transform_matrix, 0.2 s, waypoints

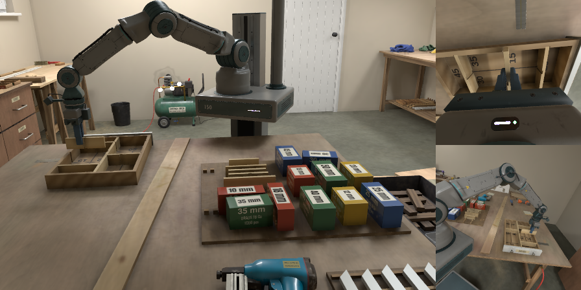R 584 -369 87, 0 -1 -100, -89 -45 0, 8. Base. Camera 1479 575 485, -86 -39 -34, -41 91 -3
matrix: 0.452 -0.892 0.003 0.584 -0.892 -0.452 -0.006 -0.369 0.007 0.000 -1.000 0.087; gripper: 0.008
base: 0.000 0.000 0.000

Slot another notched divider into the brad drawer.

matrix: 0.453 -0.891 -0.007 0.588 -0.891 -0.453 0.002 -0.357 -0.005 0.005 -1.000 0.080; gripper: 0.000
